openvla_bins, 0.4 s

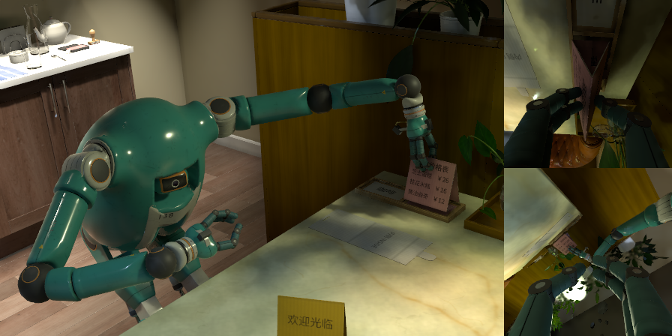R -45 142 1617, 71 -33 63, -60 -75 28, 10, tips 0 -12 145, 12 15 146, -12 14 147. L 515 -11 1856, 30 94 16, 68 -33 65, 15, tips 0 17 146, 12 -17 147, -12 -15 146. Base. Camera 1687, -7 -91 -41

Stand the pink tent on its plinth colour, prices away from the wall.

128 128 128 128 128 128 19 128 128 128 128 128 128 128 128 128 128 129 131 129 129 125 1 128 128 128 128 128 128 128 128 128 128 128 128
